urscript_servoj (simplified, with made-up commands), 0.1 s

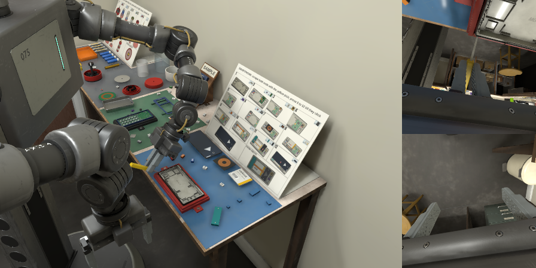R joints 111 50 -122 131 -70 0 -146, 399 -330 179, 0 0 -100, 73 68 0, 110. L joints 71 24 -97 101 -62 18 25, 353 53 67, -51 -42 -75, 64 -77 0, 11. Torso joints 784. Base. Camera 613 -728 797, -10 80 -60, 99 12 0
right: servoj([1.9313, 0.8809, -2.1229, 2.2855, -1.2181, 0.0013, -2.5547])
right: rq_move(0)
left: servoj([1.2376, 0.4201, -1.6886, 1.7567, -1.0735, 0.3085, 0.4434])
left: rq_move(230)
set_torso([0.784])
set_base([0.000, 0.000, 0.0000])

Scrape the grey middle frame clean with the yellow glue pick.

right: servoj([1.9310, 0.8809, -2.1229, 2.2866, -1.2179, 0.0003, -2.5538])
left: servoj([1.2283, 0.4182, -1.6922, 1.7460, -1.0685, 0.3057, 0.4329])
left: rq_move(255)
